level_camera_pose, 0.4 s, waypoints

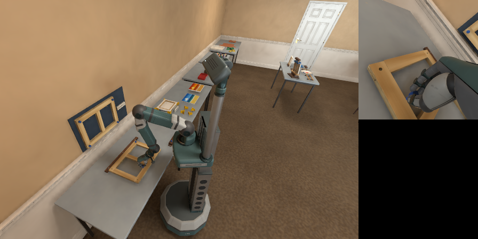R -262 1175 868, 0 100 1, -100 0 1, 7, tips 15 35 124, 22 55 125, 3 58 126. Base. Camera 1268, 3 61 79, 100 -4 0
R434794467500600501400500501007t500500500i500500500m500500500 B500500500

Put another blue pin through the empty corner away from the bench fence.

R426798445500600500402500479000t501519493i499491496m501491496
